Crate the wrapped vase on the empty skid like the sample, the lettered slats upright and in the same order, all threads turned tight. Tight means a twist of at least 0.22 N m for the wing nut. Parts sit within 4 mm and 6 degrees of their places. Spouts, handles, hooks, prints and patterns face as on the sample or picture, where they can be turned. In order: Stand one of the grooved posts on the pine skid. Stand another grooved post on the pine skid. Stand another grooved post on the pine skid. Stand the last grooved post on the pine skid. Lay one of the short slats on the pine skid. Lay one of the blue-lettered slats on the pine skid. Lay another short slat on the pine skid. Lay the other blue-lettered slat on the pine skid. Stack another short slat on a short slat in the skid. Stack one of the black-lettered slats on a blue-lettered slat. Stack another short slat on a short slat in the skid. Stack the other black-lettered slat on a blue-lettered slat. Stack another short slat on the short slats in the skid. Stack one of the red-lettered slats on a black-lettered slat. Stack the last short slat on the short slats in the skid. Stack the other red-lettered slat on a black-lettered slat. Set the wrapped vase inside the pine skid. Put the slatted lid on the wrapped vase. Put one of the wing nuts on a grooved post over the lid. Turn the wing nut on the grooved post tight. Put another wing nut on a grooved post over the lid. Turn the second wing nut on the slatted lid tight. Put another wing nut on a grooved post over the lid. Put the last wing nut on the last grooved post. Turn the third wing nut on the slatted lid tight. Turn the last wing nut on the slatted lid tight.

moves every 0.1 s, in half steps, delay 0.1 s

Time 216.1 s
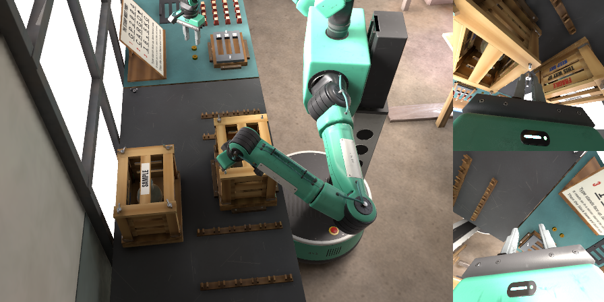C551 R461808641500600500416500554044e524748710 L495814484472590533424500435014e589793425

L499526506
L502518502
L502514500
L502510502
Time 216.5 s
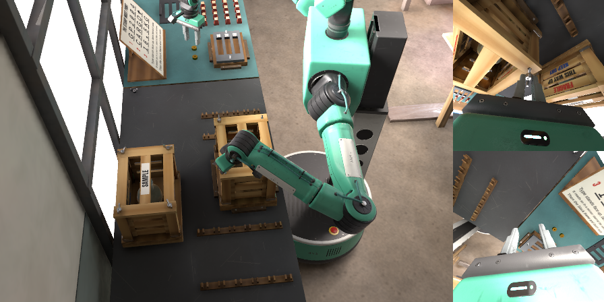C551 R461808641500600500416500554044e524748710 L494820484473591532425501434014e589793425

L502504502
hold
hold
R484506501502488498500
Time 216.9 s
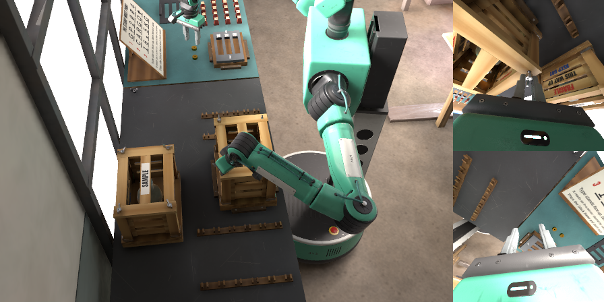C551 R461808641500600500416500554044e524748710 L494821484473591532425501434014e589793425

R460514498505474497500
R438522495509458496500
R423526496511442496500
R421526496513436499500
